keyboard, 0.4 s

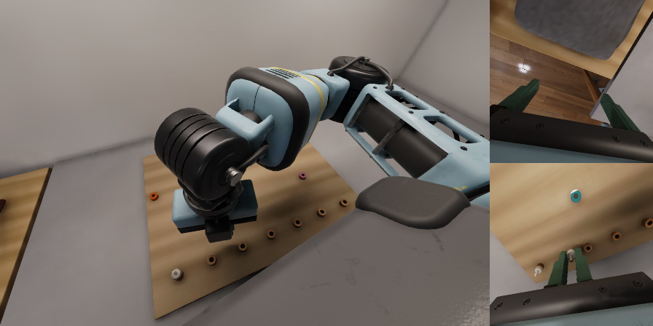R -41 341 122, -1 100 -1, 98 1 17, 14. L -545 238 -147, 0 100 0, 87 0 50, 110. Base. Head -30 50. Camera 419, 0 77 64, 100 0 0

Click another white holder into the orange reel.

R> d66 r9 w73 e7 x14
